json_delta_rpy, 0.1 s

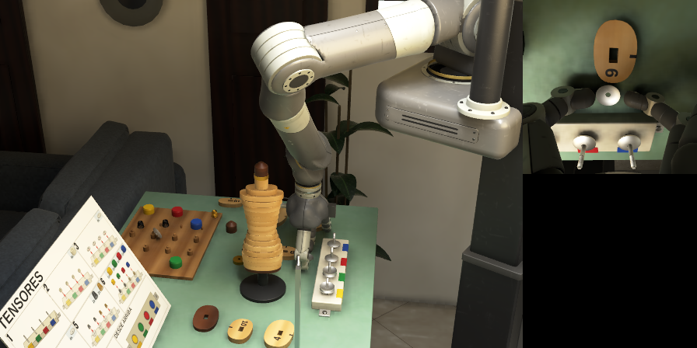R 337 120 3, 0 0 -100, 43 -90 0, 36, tips 0 -31 158, 30 125 157, 0 28 159, -30 125 157. Base. Camera -520 1336 981, 56 -69 -45, -78 -63 -1

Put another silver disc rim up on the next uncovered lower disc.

{"arm": {"grip": 0.20, "thumb": {"thumb_x": 0.0, "thumb_y": 5.6, "thumb_z": 0.6}, "middle": {"middle_x": 0.0, "middle_y": -4.3, "middle_z": 0.4}}}
